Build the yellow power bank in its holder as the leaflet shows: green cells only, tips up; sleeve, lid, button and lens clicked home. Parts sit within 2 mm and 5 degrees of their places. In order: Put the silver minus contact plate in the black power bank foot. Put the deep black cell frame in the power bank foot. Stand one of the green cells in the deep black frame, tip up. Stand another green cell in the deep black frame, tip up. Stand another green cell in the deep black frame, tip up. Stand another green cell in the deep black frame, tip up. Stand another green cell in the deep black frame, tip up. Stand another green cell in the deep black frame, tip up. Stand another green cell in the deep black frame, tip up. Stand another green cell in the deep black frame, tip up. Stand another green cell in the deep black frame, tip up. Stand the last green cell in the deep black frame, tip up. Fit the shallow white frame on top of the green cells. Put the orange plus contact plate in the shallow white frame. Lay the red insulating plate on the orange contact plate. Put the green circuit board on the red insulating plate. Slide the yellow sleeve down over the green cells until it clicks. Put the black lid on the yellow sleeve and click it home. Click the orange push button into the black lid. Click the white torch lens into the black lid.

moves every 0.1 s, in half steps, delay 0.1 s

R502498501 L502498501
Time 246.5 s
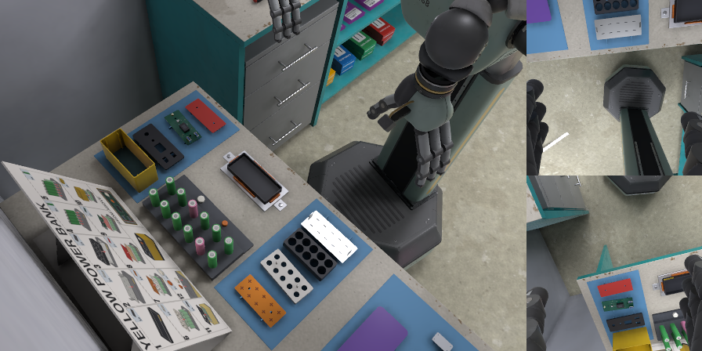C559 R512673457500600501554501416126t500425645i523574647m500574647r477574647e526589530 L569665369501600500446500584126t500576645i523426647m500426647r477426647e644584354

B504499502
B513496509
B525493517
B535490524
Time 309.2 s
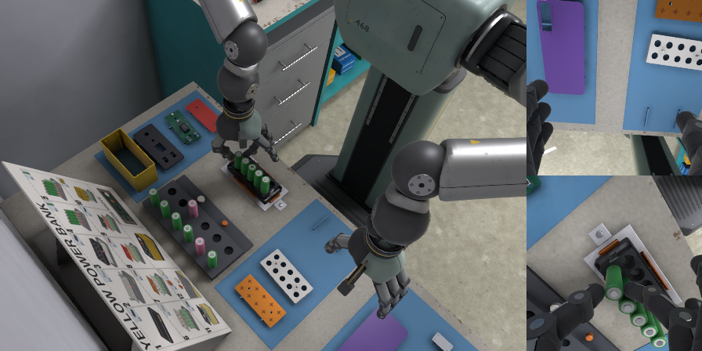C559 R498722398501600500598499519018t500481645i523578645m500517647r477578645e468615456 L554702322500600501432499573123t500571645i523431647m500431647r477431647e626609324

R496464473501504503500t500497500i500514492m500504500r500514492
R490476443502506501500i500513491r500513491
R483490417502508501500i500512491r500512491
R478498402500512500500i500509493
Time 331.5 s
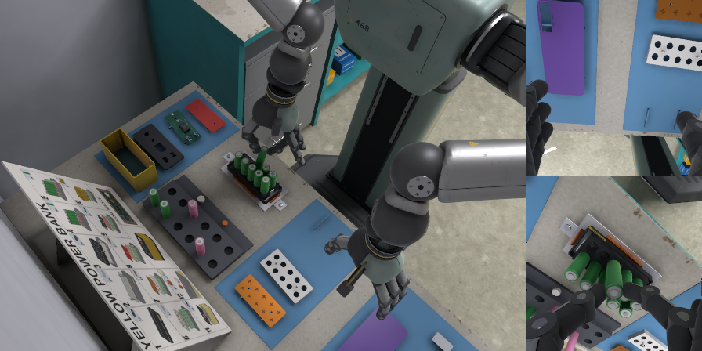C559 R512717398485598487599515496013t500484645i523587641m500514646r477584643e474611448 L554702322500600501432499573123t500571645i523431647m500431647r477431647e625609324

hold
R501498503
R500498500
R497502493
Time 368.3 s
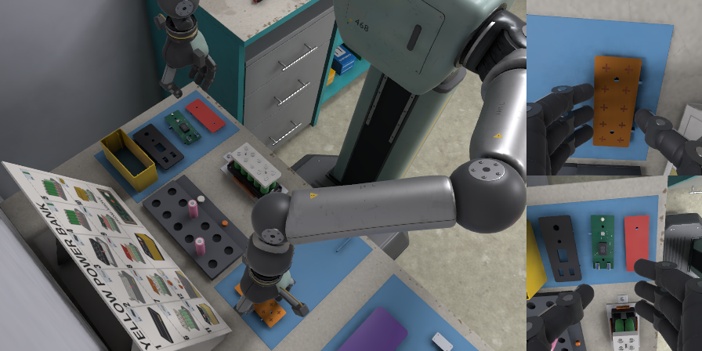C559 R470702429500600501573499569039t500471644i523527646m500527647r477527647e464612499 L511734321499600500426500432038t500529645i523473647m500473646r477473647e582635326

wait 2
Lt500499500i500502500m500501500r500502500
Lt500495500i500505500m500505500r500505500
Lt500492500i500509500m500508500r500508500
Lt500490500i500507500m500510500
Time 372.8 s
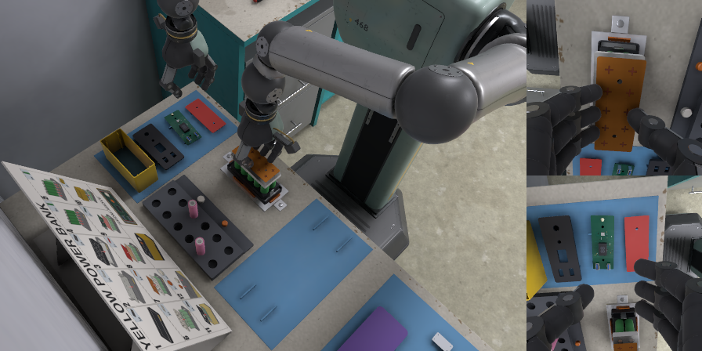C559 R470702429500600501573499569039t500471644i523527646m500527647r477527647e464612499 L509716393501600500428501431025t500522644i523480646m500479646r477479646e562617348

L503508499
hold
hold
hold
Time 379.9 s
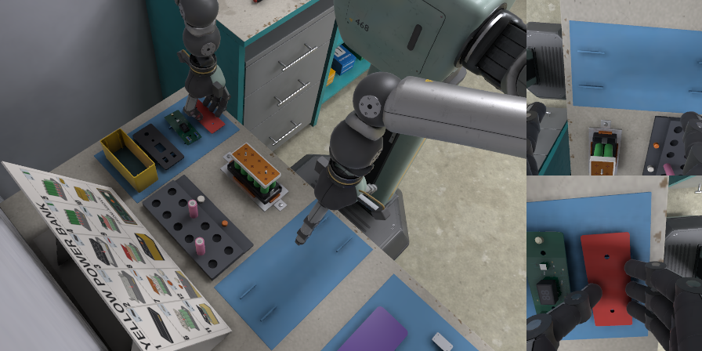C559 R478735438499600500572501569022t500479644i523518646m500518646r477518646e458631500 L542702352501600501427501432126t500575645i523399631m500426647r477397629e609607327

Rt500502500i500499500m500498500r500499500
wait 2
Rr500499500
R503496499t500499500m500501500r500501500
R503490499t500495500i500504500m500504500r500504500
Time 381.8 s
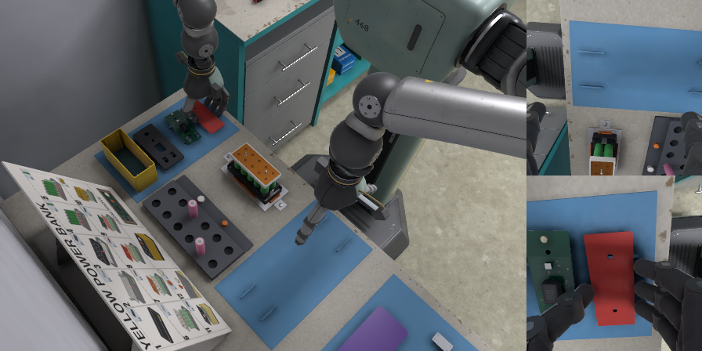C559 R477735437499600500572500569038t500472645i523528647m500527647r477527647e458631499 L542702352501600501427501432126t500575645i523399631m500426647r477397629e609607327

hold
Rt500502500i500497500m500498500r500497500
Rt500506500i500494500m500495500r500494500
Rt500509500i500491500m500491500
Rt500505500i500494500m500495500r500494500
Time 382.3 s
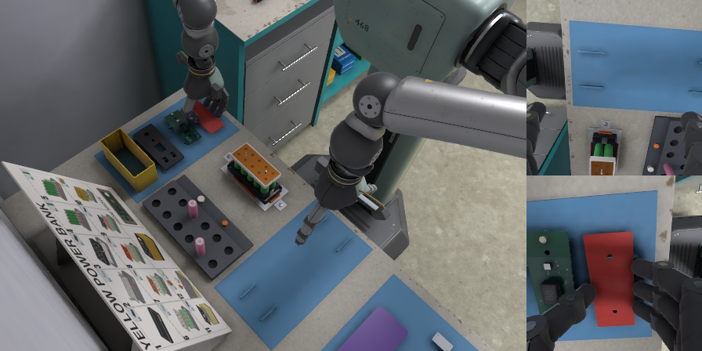C559 R477735437499600500572501569030t500476645i523523647m500523647r477523647e458631499 L542702352501600501427501432126t500575645i523399631m500426647r477397629e609607327

Rt500506500i500494500m500495500r500494500
Rt500501500i500498500m500499500r500499500
Rt500504499i500498499m500499500r500499499
Rm500499499r500499499
hold
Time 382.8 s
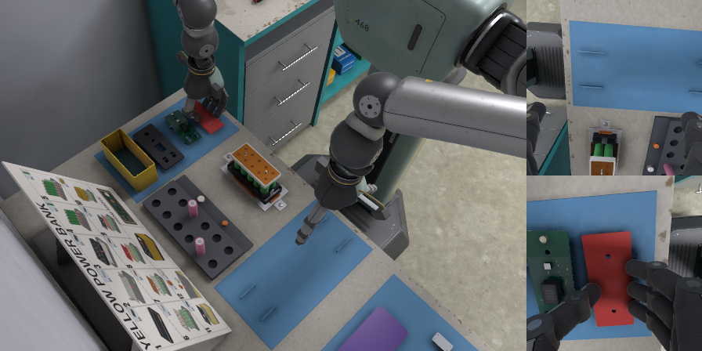C559 R477735437499600500572500569024t500478645i523520647m500520647r477520647e458631499 L542702352501600501427501432126t500575645i523399631m500426647r477397629e609607327

hold
R503486499 Lt500498500i500498498m500502500
R504472498 Lt500495500m500505500
R510466488 Lt500492500m500508500
R520464477502500501500 Lt500490500i500498498m500510500
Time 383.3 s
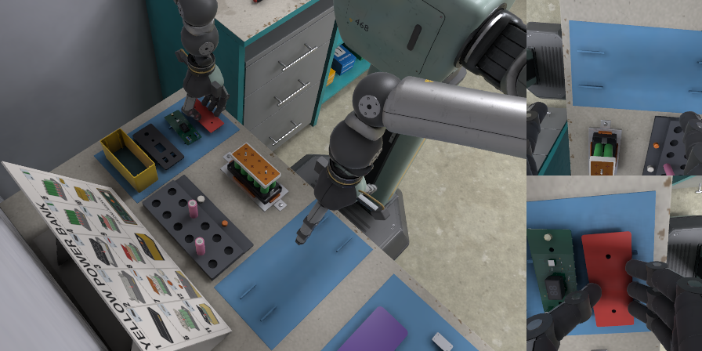C559 R477732436499600500572501569024t500479645i523520647m500520646r477520647e458629499 L542702352501600501427501432124t500572645i523399631m500430647r477397629e609607327

R528460465 Lt500490500m500510500
R530458458 Lt500491500m500511500
R532458459e507466452 Lt500493499m500510499
R532456459e509466453 Lt500494499m500511499
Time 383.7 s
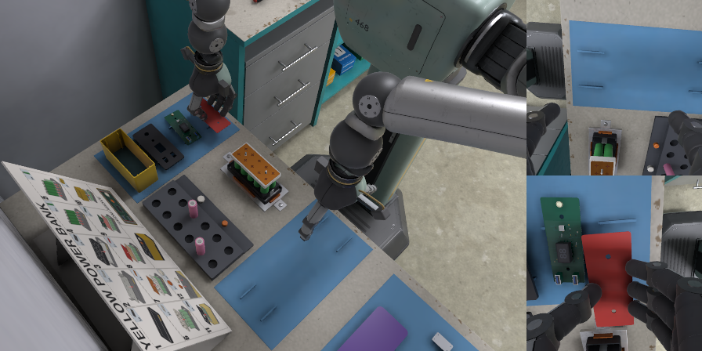C559 R483723428498600501572501569024t500479645i523520647m500520646r477520647e459622489 L542702352501600501427501432100t500561646i523400632m500443647r477397629e609607327

R532456459e511468454 Lt500494500m500511500
R532460459e512472453 Lt500493500m500505500
R534464455501500498500e514474449 Lt500492500m500505500
R536472452e515478445 Lt500491500
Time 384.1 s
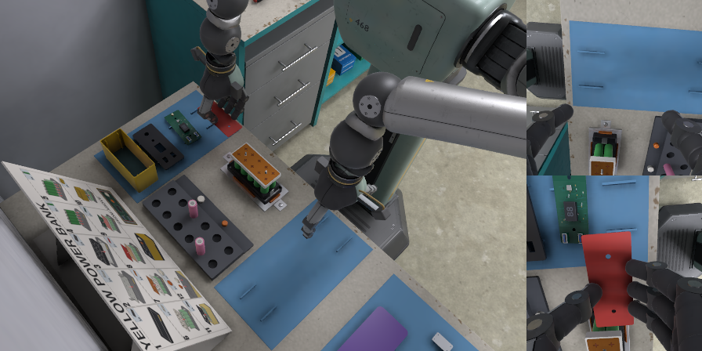C559 R489715420498600501572501569024t500479645i523520647m500520646r477520647e461617481 L542702352501600501427501432084t500555645i523400632m500453647r477397629e609607327

R539482449 Lt500502500m500503500
R539492449 Lt500501500i500500499m500507500r500503503
R539502449 Lt500500499i500497498m500501500r500501500
R540508447 Lt500495500
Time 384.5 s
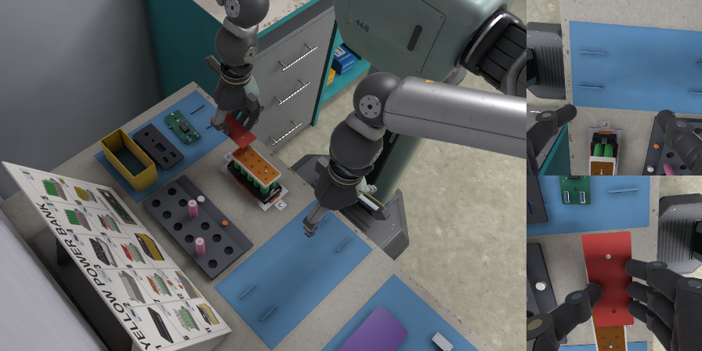C559 R497711409498600501573500569024t500479645i523520647m500520646r477520647e465613468 L542702352501600501427501432077t500552645i523401632m500457646r477397629e609607327

R540510447 Lt500497500m500498500r500499499
R537510450 Lt500496500i500498498m500504500r500499499
R532508459e521502449 Lt500499500i500498498m500499500r500496497
R525506469 Lm500499500
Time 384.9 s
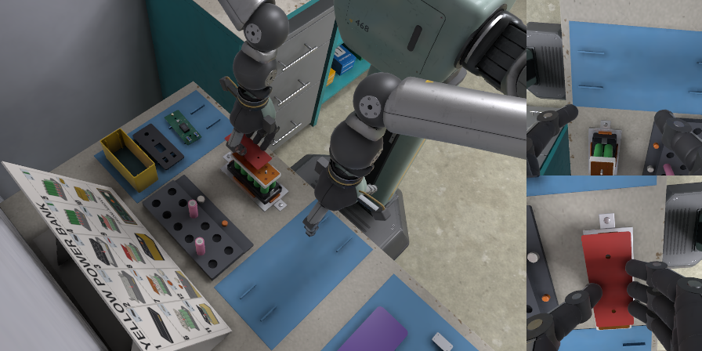C559 R506714396499600501573500569023t500479645i523520647m500520646r477520647e471614451 L542702352501600501427501432072t500548645i523400631m500459646r477401632e609607327

R514502483 Lt500497500i500499499m500503500r500498498
Lt500499500i500497497m500498500r500498498
R501500503498502499500 Lt500499500m500501500r500499499
Lt500499500m500497500
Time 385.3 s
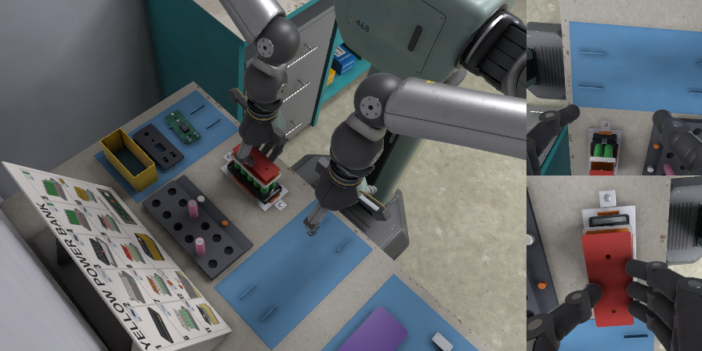C559 R509714392498600501573500569023t500479645i523520647m500520646r477520647e472614448 L543702352501600501427501432070t500547645i523401632m500459646r477398630e609607327

Li500497497
hold
Li500497498
R499498502
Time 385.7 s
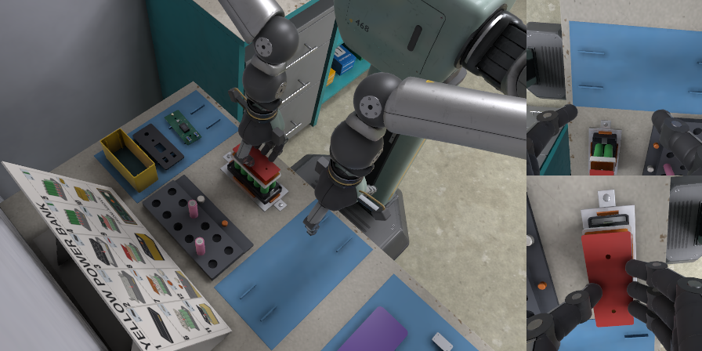C559 R509715392499600501573500568023t500479645i523520647m500520646r477520647e472614449 L542702352501600501427501432072t500546645i523401632m500456646r477398629e609607327

R498498503 Li500496496
Li500498498
hold
hold
R502504501
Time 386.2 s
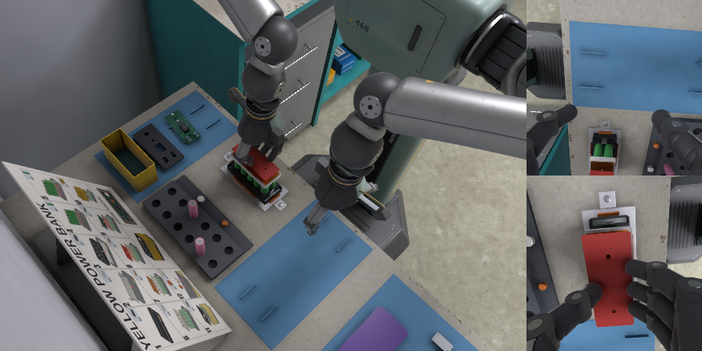C559 R508715393499600501573500568023t500479645i523520647m500520646r477520647e472614449 L542702352501600501427501432072t500546645i523398629m500456646r477398629e609607327

R502508501501500498500
R501508503
R501506503
R502506504
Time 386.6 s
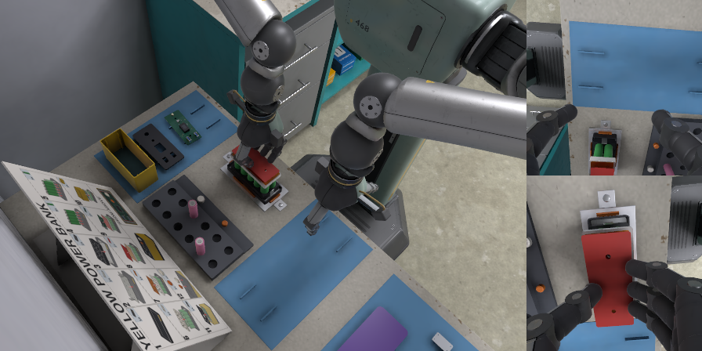C559 R508716392500600502573499568023t500479645i523520647m500520646r477520647e471616448 L542702352501600501427501432072t500546645i523397629m500456646r477398629e609607327

R503508502
hold
hold
hold
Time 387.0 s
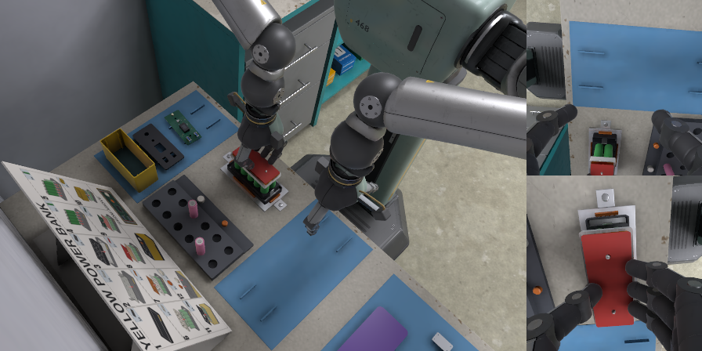C559 R508718392500600502573499568023t500479645i523520647m500520646r477520647e471617448 L542702352501600501427501432072t500546645i523397629m500456646r477398629e609607327

R501500503t500502499i500499500
R501502503t500498499i500503500m500503500r500503500
R501502503t500493500i500506500m500506500r500506500
Rt500492500i500507500m500507500r500507500
hold
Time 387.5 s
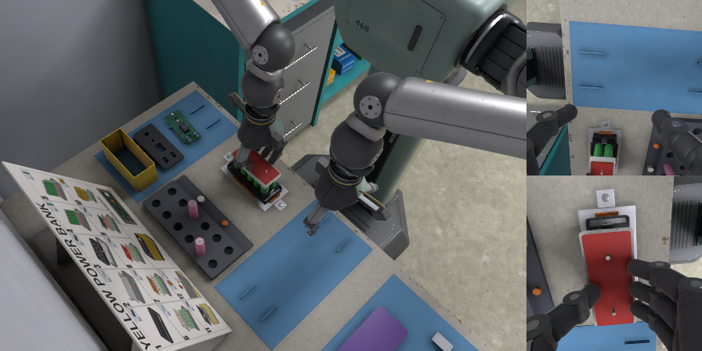C559 R508718393500600501573499568030t500476645i523523647m500524646r477524647e471617448 L542702352501600501427501432072t500546645i523397629m500456646r477398629e609607327

Ri500503500
hold
R501496503 Lt500499499m500502498
R501480503 Lt500495494m500505493
R496464507t500501500i500499500m500499500r500499500 Lt500492490m500508489
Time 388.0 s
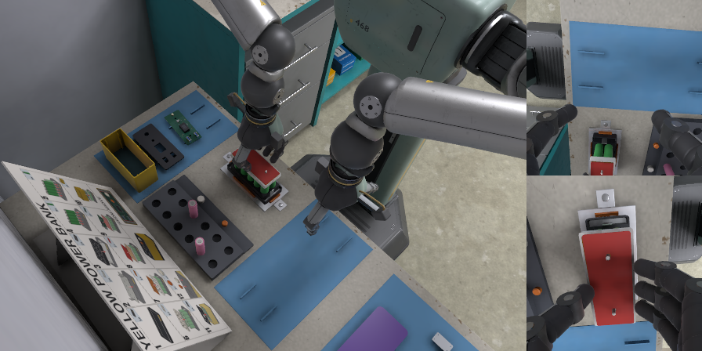C559 R508718393500600502573499568038t500471645i523527647m500527646r477527647e471617448 L542702352501600501427501432071t500546645i523397629m500457646r477398629e609607327

R475466524 Lt500490486m500509487
R449482545500502500500 Lt500489488m500509490
R430504559500504500500e469504573 Lt500492492m500510495
R425524563500504500500e468514575 Lm500510498
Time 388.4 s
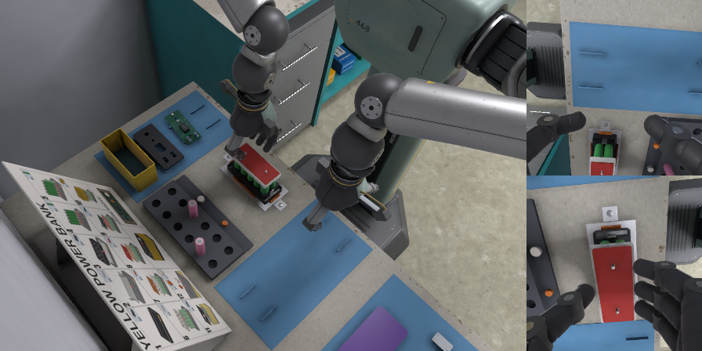C559 R501712399500600501574499567037t500472645i523526647m500527646r477527647e466614461 L543702352501600501427501432045t500533631i523397629m500470631r477398629e609607327

R424534565499504502500e470522574 Lt500497499m500505500
R425536563499504502500 Lt500497501m500504500
R427534564499504502500 Lt500495502
R427534564501504503500 Lt500495501i500501501m500502499r500501501
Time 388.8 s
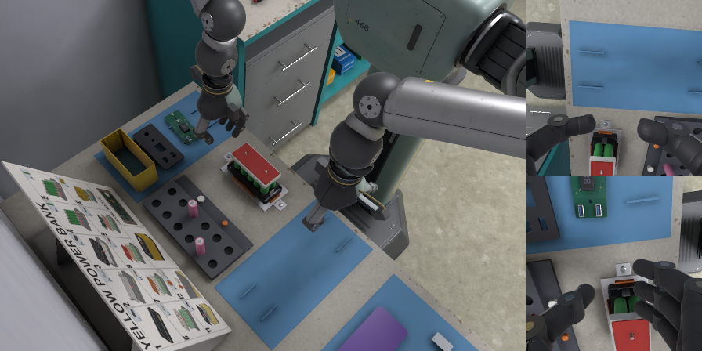C559 R483720413500600501576500565037t500472645i523526647m500527646r477526647e460620478 L542702352501600501427501432033t500528628i523397629m500477631r477398629e609607327

R428534563501504503500 Lt500496500i500505504m500502499r500505504
R434530557499504502500e494522560 Lt500499500i500499500m500501500r500499500
R447522544499504502500 Li500499499m500502500r500499499
R463516531 Lt500499499i500502502m500503499r500502501
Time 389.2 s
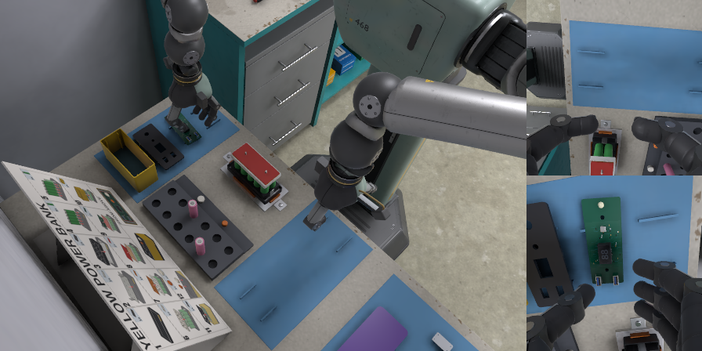C559 R470726424499600501577500563037t500472645i523526647m500527646r477526647e458624490 L542702352501600501427501432028t500524629i523400631m500479630r477400632e609607327

R485508516 Lt500500499i500499499m500500501r500499499
Lt500499500m500498500
Lm500498501r500497498
R503498499
